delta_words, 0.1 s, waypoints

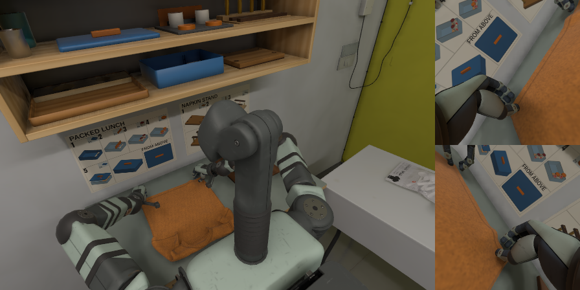R -143 782 885, -31 93 22, -73 -38 56, 13, tips 13 27 104, 18 52 105, 3 52 105, -11 53 102. L -378 782 765, -9 93 36, 19 38 -91, 13, tips 13 -27 105, 18 -52 105, 4 -52 106, -11 -53 102. Base. Camera 800, -3 55 83, 100 6 0

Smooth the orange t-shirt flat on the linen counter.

R left 9 down 3 away 14 tipaway 0 open 1t500500500i500500500m500500499r500501500 L left 9 down 3 away 9 cw 1 open 1t500500500i500501500m500500500r500500500 B500500500
